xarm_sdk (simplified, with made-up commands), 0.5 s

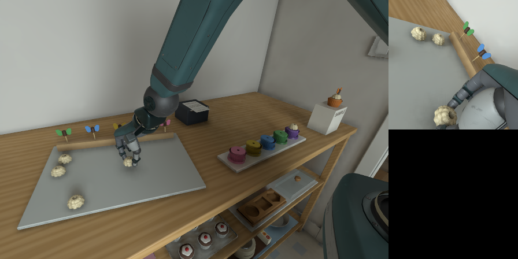R 613 -74 861, 0 0 -100, 99 -16 0, 15, tips 15 25 124, 15 67 125, 7 44 70. Base. Camera 268 265 1213, 36 -81 -47, -90 -44 7
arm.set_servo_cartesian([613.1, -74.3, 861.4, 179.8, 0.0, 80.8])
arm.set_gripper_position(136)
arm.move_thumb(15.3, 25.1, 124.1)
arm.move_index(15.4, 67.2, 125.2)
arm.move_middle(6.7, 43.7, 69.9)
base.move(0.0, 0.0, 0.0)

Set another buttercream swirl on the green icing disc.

arm.set_servo_cartesian([556.1, -138.4, 914.3, 180.0, 0.2, 72.7])
arm.set_gripper_position(3)
arm.move_thumb(16.0, 31.7, 122.9)
arm.move_index(16.0, 60.9, 123.9)
arm.move_middle(6.8, 43.7, 65.9)
base.move(0.1, 0.0, 0.0)
